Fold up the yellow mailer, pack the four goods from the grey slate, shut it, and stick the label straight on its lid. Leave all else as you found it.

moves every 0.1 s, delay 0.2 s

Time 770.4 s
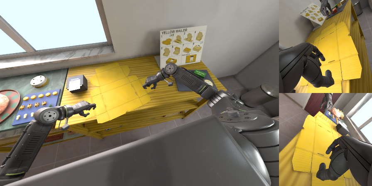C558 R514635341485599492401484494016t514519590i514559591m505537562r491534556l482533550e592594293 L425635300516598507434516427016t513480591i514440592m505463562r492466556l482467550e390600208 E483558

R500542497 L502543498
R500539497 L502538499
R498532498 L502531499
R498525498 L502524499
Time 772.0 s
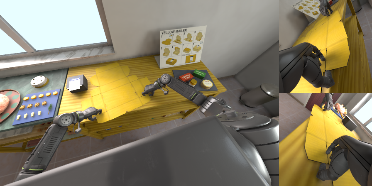C558 R513657340485599493401485494016t513519591i514559591m505537562r491534556l482533550e585602290 L426657301515599507434515427017t513481590i514440592m505463562r492466556l482467550e397607210 E483558

R497499498t501500501 L504499501t502501502
R497495499 L503495501501500499500t503500501
R497488499499500502500t502502500 L503488502t503499501
R496481498 L504481502501500498500
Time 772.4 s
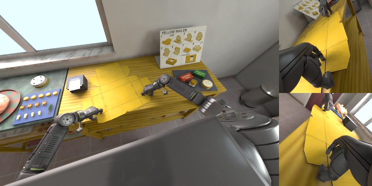C558 R512656340485599493401485494019t513516592i514559591m505537562r491534556l482533550e585602290 L428656301515599507434515427019t512483592i514440592m505463562r492466556l482467550e397607210 E483558

R493474495t503504498 L507475502501500498500t503496499
R489471493499500502500t503505498 L511472503501500498500t503494498
R484471491499500503500t503506497 L516471506501499498500t503493497
R479473489t503508497 L522473509501499497500t503491496
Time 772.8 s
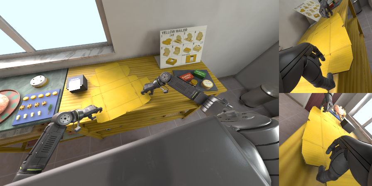C558 R511650339484598492402483494021t513514593i514559591m505537562r491534556l482533550e587601290 L429651301516598508434517427022t513487593i514440592m505463562r492466556l482467550e396606209 E483558

R474478486498500503500t503508497 L527477512t503490496e509510513
R470483484498500503500t503508498 L531483514502500497500
R467491483498501503500t503507499 L534491516501499497500t503491498
R465498483498502503500 L536498518501498497500
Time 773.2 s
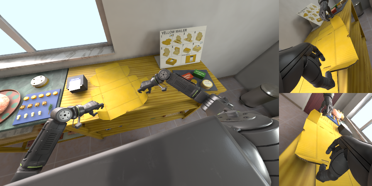C558 R504641337482598491402481494017t514518588i514559591m505537562r491534556l482533550e587599293 L435641305518598509434519427018t514483589i514440592m505463562r492466556l482467550e396607213 E483558

R464507483498504502500t501502502 L536507518500496497500t501498501
R466515484498506501500t499498504 L533515517500494497500t500502503
R469521484498508500500t499498503 L531520515500493498500t499503503
R472526484499509500500t498497502 L529526512499492499500t499504503
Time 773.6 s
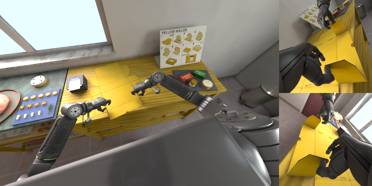C558 R491641330479597489402479498011t516524589i514559591m505537562r491534556l482533550e581603291 L448642311521597510438521425011t516475588i514440592m505463562r492466556l482467550e404613219 E483558

R476529486499508500500t498497501 L525529510499492499500t499504503
R482530490499506500500t498496501 L519530507t499504502
R489524494 L512525505500496500500t499504502
R494514496t499497501 Lt499503501
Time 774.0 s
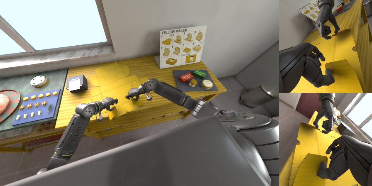C558 R483649326478597489402479507014t514521590i514559591m505537562r491534556l482533550e576608289 L456650315522597510444521420014t515479591i514440592m505463562r492466556l482467550e411617222 E483558

L502506500
Lt499502501
R502498500 L498498498500501500500
R505489502500499500500t502499500 L495489497
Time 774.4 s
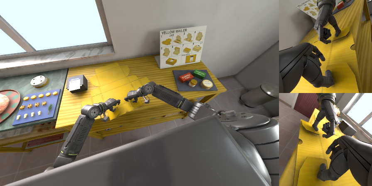C558 R481654326478597489403479508016t512519590i514559591m505537562r491534556l482533550e573610288 L458654316521597511446521418016t514481590i514440592m505463562r492466556l482467550e415619222 E483558

R513475505501496500500 L488476493501504500500
R522461508502493501500 L480462488502507500500e476487495
R529457510503491501500 L473457483503509502500
R531459511504490500500 L472459481503510503500t500499499
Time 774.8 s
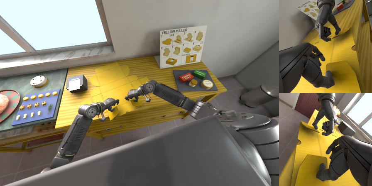C558 R484649326479597489402479506017t514518590i514559591m505537562r491534556l482533550e575609288 L456650314521597510444521420018t513482592i514440592m505463562r492466556l482467550e413618221 E483558

R529469509508490499500t500501500 L475468481504510507500
R524480505512491497500 L482480482505509511500
R520490500516491496500 L488490482506509515500
R518496497518492495500 L492495482506508517500
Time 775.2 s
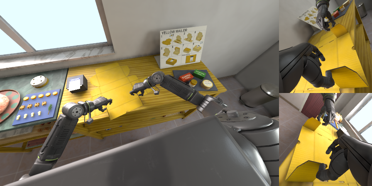C558 R494637330480598494402479494017t514518590i514559591m505537562r491534556l482533550e583602292 L447637309517598512435521427017t513482591i514440592m505463562r492466556l482467550e403612218 E483558

R515497496517493495500 L494497484506508516500
R512498497513494496500 L496498487505506513500
R508499498509496497500 L497499491504504509500
L498500495502502505500
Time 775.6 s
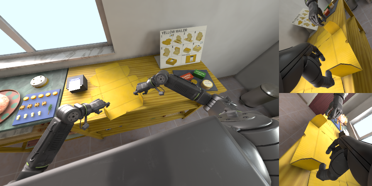C558 R500635330485598511402487482016t514519590i514559591m505537562r491534556l482533550e589598291 L443635304501598519425513435017t513482591i514440592m505463562r492466556l482467550e397608215 E483558

R502500499
hold
hold
R500506499500499500500 L502506499
R500513499 L503513499
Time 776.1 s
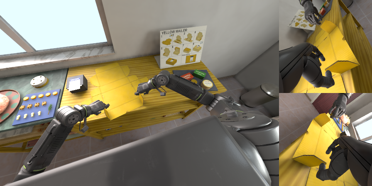C558 R501635330486598517403490479016t514519590i514559591m505537562r491534556l482533550e591597290 L442635302495598521423510438017t513482591i514440592m505463562r492466556l482467550e396607213 E483558

R500518499 L503518498
R501518500 L503518498
R501513500 L502513499
hold
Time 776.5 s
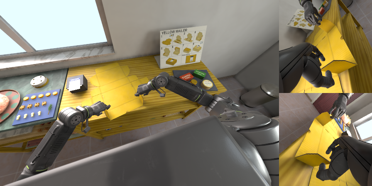C558 R501640330486598516403490478016t514519590i514559591m505537562r491534556l482533550e590598289 L443640302495598521423510437017t513482591i514440592m505463562r492466556l482467550e398608212 E483558

R500502499
hold
hold
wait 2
Rt500505500i500495500 Lt501495500i501505500
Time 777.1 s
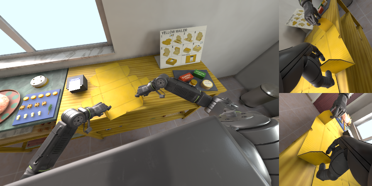C558 R501642330486598516403490478016t514519590i514559591m505537562r491534556l482533550e590599289 L443642302495598521423510437017t513482591i514440592m505463562r492466556l482467550e398608212 E483558

hold
Li501505500
Ri500495500 Li500505500
Rt500502500i500495500 Lt500498500i500505500
Li500505500
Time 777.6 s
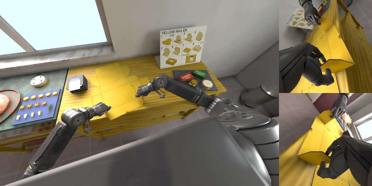C558 R501642330486598516403490478010t514523590i514555592m505537562r491534556l482533550e590599289 L443642302495598521423510437010t514477591i515445592m505463562r492466556l482467550e398608212 E483558

Rt501503500i501495500 Lt500497500i500505500
Ri501495500 Lt500497500i501505500
Rt500503500i500495500 Lt500496500i501505500
Rt500503500i501495500 Li501505500
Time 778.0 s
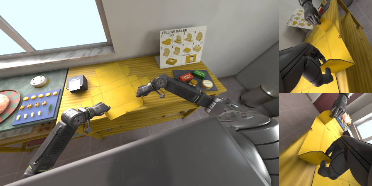C558 R501642330486598516403490478005t515526591i515550592m505537562r491534556l482533550e590599289 L443642302495598521423510437005t514475591i515451592m505463562r492466556l482467550e398608212 E483558

Rt500504500i501495500 Lt500496500i500505500
Rt500504500 Lt500496499i500503499
Rt500504500 Lt500496499i500502499
Rt500501499i500498499 Lt500499499i500503498
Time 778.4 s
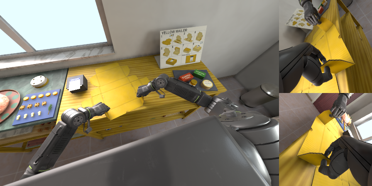C558 R501642330486598516403490478000t515529591i516544592m505537562r491534556l482533550e590599289 L443642302495598521423510437000t514471591i516456592m505463562r492466556l482467550e398608212 E483558

Rt501505497i501494496m500500498r500500498l500500498 Lt501495497i501506496m500500498r500500498l501500498
Rt501508494i501491493m500500497 Lt501492495i502510494m500500497
Rt501510494i501490493r500500497l501500498 Lt501490494i502510493r500500497
Rt501510495i501490493m500500497l501501498 Lm500500497l501500498
Rm500500497r500500498 Li502510493r500500498
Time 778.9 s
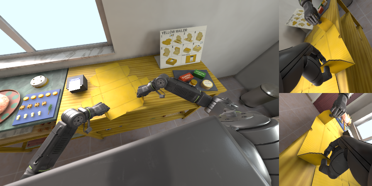C558 R501642330486598516403490478000t515531590i518543592m505537561r492534554l482533549e590599289 L443642302496598521423510437000t514470590i516457592m505463561r492466554l482467549e398608212 E483558

Rr500500498l500500498 Lm500500497r500500498l500500498
Rm500500497r500500498l500500498 Lr500500498l500500498
hold
Rm500500498r500500498l500500498 Lt502490495m500500498r500500498l500500498
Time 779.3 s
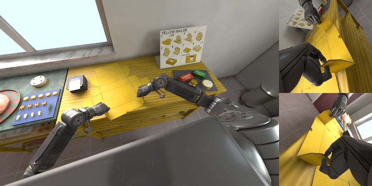C558 R501642330486598516403490478000t514531590i516543592m505537557r492533551l482533546e590599289 L443642302496598521423510438000t514469590i516457592m505463557r492466551l482467546e398608212 E483558

Rm500500498r500500498 L500499499500499500500
R501499496500501500500 L501499499500500500500
R502499490500504500500m500501498r500501498l500501498 L503499498500503500500m500500498r500499498l500499499
R504499483500506500500 L504499498500506500500
R505499479500508500500 L506499498500508500500
R505499477500509500500 L507499498500509500500
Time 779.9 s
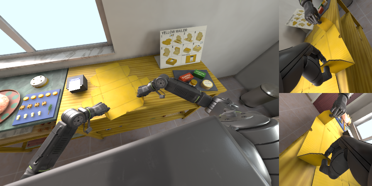C558 R501642329486598516403490480000t514531590i516543592m505537553r492534548l482534544e592599287 L444642302496598521422510439000t514469590i516457592m505463554r492466549l482466544e398608212 E483558

R505499477500509500500 L507499498500510500500m500499499r500499499l500499499
R505500478500509500500t503510495r500501499l500501500 L506499498500510500500
R504500479500508500500 L505499499500508500500
R503500483500507500500 L504500499500506500500
